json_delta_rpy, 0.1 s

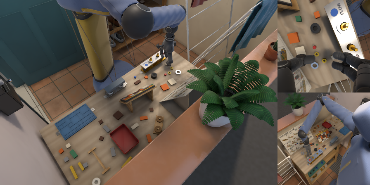R 593 -227 102, 3 -7 -100, -56 83 -7, 46, tips 0 -35 158, 15 34 160, -15 34 159. Base. Camera 721 -1112 1009, -19 51 -84, 93 36 1

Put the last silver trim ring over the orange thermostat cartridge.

{"arm": {"position": {"x": 19.2, "y": 1.9, "z": -9.1}, "rotation": {"roll": 0.4, "pitch": 0.1, "yaw": -5.7}, "grip": 0.31}}
